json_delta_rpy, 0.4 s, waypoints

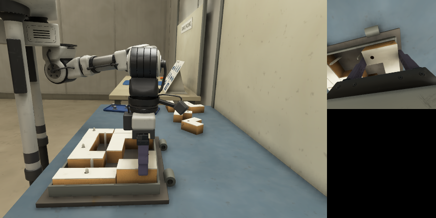R 401 -575 73, 0 0 -100, -35 -94 -1, 88. Base. Camera 243 -1010 316, 42 87 -25, 91 -42 3

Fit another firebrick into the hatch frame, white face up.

{"arm": {"position": {"x": 0.1, "y": -0.1, "z": -8.9}, "rotation": {"roll": -0.1, "pitch": 0.1, "yaw": 0.5}, "grip": 0.71}, "base": {"forward": 0.3, "left": 0.5, "turn_left": 0.0}}
